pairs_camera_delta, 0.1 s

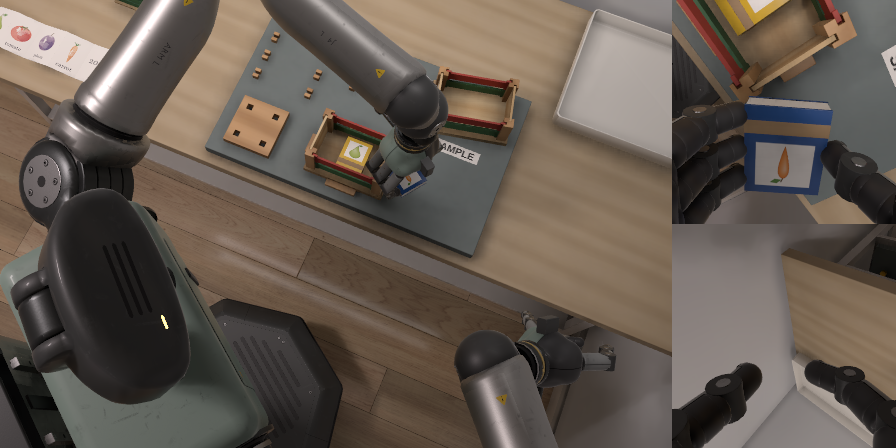R 368 179 989, 76 -2 65, -64 -14 75, 27, tips 0 -23 145, 23 102 129, 0 21 146, -23 102 129. L 117 -90 1161, 0 28 96, 86 -49 14, 45, tips 0 32 144, 23 -30 147, 0 -30 147, -23 -30 147. Base. Camera 1235, 0 -29 -96

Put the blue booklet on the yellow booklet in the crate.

R: position x=+0 y=+0 z=+0 rotation rx=-0.1 ry=+0.0 rz=+0.0 grip=+1 thumb thumb_x=+0 thumb_y=+0 thumb_z=+0 index index_x=+0 index_y=+0 index_z=+0 middle middle_x=+0 middle_y=+0 middle_z=+0 ring ring_x=+0 ring_y=+0 ring_z=+0 | L: position x=-27 y=-22 z=+2 rotation rx=+0.0 ry=+4.9 rz=+16.8 grip=-15 thumb thumb_x=+0 thumb_y=-28 thumb_z=-9 index index_x=+0 index_y=+16 index_z=-4 middle middle_x=+0 middle_y=+16 middle_z=-4 ring ring_x=+0 ring_y=+16 ring_z=-4 | base forward=+0 left=+0 turn_left=+0.0
